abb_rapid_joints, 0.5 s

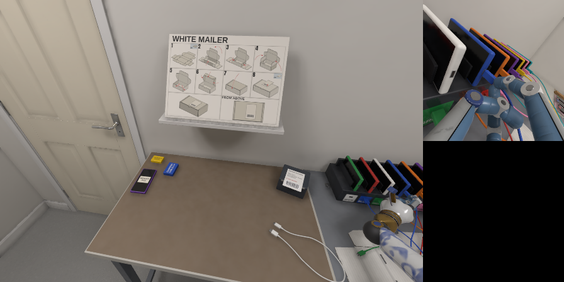R joints 84 91 70 93 -15 -60 24, 601 -502 108, 67 -74 0, -74 -67 0, 13, tips 0 28 99, 7 5 144, -6 5 144. Torso joints 529. Base. Camera 25 165 719, 79 13 -59, 17 -99 0
MoveAbsJ [84.1,90.9,69.6,93.2,-14.7,-59.9,23.6], vmax, fine, tool0;
g_MoveTo 13.4;
Set_thumb [0.0,28.0,99.3];
Set_index [7.0,4.8,144.3];
Set_middle [-5.8,4.8,144.3];
Set_torso [529.3];
Set_base [0.0,0.0,0.0];

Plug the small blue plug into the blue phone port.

MoveAbsJ [89.6,90.2,69.3,92.4,-24.8,-42.1,31.0], vmax, fine, tool0;
g_MoveTo 0.0;
Set_thumb [0.0,27.8,98.8];
Set_index [-0.8,-0.1,139.4];
Set_middle [2.0,-0.9,138.6];
Set_torso [528.2];
Set_base [-0.1,0.0,0.0];
